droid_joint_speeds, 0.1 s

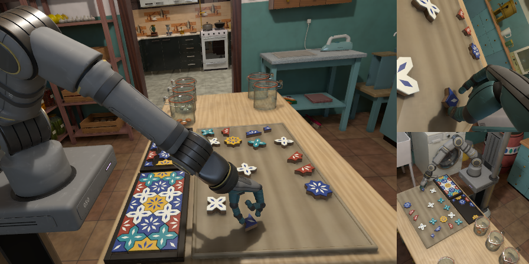R joints 38 41 26 101 31 6 -80, 570 -101 818, 11 -18 -98, 92 40 2, 17, tips 12 19 104, 13 60 106, 5 37 62. Torso joints 508. Base. Camera 491 -485 1223, -4 90 -44, 100 1 -8

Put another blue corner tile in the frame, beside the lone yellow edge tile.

[0.07, 0.07, 0.06, 0.01, -0.02, -0.05, -0.05, 0.78, 0.000, 0.000, 0.000, 0.000, 0.000, 0.000, 0.000, 0.000, 0.000, 0.000, 0.000, 0.000, 0.00]
